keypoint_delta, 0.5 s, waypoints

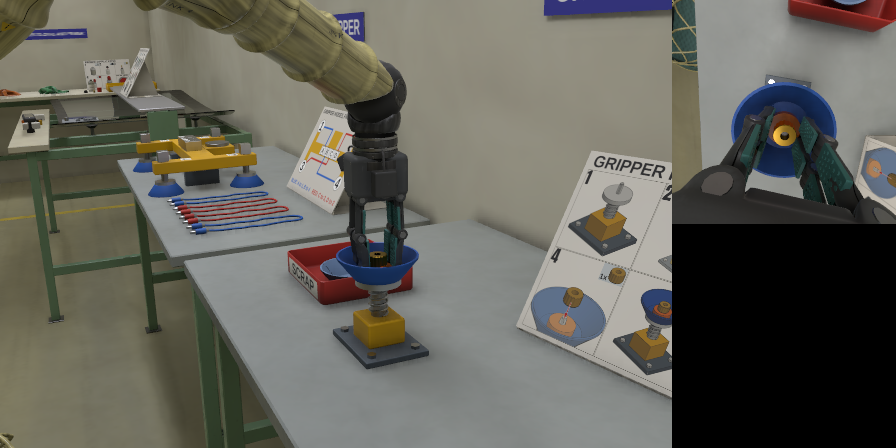R 50 312 954, 0 100 0, 97 0 25, 35. Camera 458, -1 27 96, 100 3 0

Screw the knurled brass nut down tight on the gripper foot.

R500501499539500463460500541
